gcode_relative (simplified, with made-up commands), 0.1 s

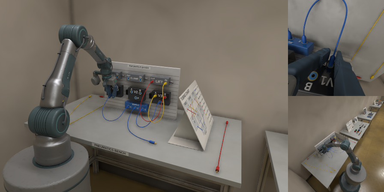R 642 128 121, 25 2 -97, -7 100 0, 18. Base. Camera -523 -722 593, 85 43 -31, 46 -89 3

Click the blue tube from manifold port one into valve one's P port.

G91 G1 X-0.2 Y-0.4 Z-2.9 A0.0 B-1.0 C0.0 S17.8
